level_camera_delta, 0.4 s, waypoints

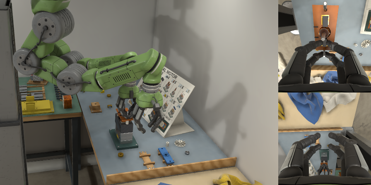R 70 628 1075, 0 100 0, -96 0 -29, 20, tips 18 -18 147, 18 18 146, -18 18 147, -18 -18 147. L -5 738 1367, -1 100 0, 96 1 29, 7, tips 18 11 146, 18 -12 146, -18 -6 146, -18 4 146. Base. Camera 1703, 3 42 91, 100 -7 0

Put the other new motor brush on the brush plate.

R500500500500500500501t500500500i500500500m500500500r500500500 L500504500500500500493t500490495i500516493m500514493r500485492 B500500500
